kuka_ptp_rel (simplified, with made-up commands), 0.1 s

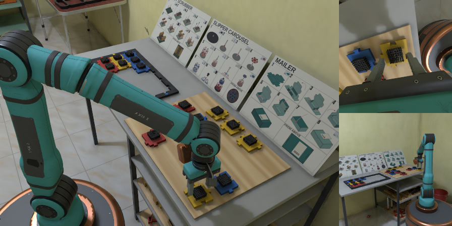R joints 49 -2 119 0 63 -125, 415 -407 60, 1 0 -100, -97 25 0, 58. Camera -84 -807 893, 52 58 -63, 76 -66 2

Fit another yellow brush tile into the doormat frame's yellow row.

PTP_REL {A1 -0.01, A2 0.20, A3 0.35, A4 0.00, A5 -0.55, A6 0.01}
